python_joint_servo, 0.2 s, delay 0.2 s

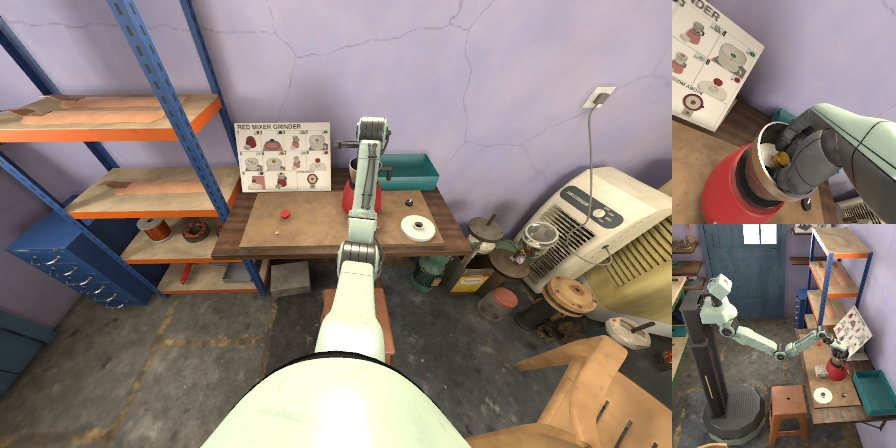R joints 9 55 81 -2 -91 1, 845 -109 199, 12 -4 -99, 97 -20 13, 28, tips 20 33 148, 31 79 149, 8 80 150, -13 48 79. Torso joints 464. Base. Head 0 46. Camera 111 0 665, 69 0 -72, 0 -100 0
arm.servo_j([0.155, 0.957, 1.406, -0.042, -1.592, 0.025])
arm.gripper.move(0.028)
arm.move_thumb(0.020, 0.033, 0.148)
arm.move_index(0.031, 0.079, 0.149)
arm.move_middle(0.008, 0.080, 0.150)
arm.move_ring(-0.013, 0.048, 0.079)
torso.move(0.464)
base.move(0.000, 0.000, 0.000)
head.move(-0.001, 0.803)

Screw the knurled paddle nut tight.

arm.servo_j([0.270, 1.017, 1.269, 0.382, -1.589, -0.411])
head.move(-0.004, 0.803)
